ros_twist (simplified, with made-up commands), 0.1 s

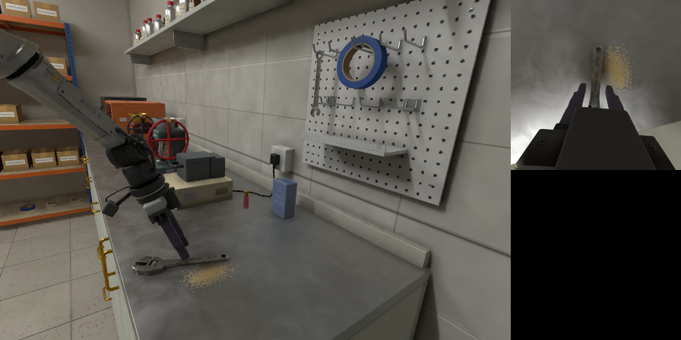R 365 109 43, 37 -12 -92, -31 -95 0, 38. Camera 198 -399 374, 55 79 -27, 83 -56 4

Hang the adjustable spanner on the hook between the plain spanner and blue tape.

twist: {linear: {x: -0.002, y: -0.002, z: -0.064}, angular: {x: 0.00, y: 0.00, z: 0.00}}
gripper: {position: 0.038}
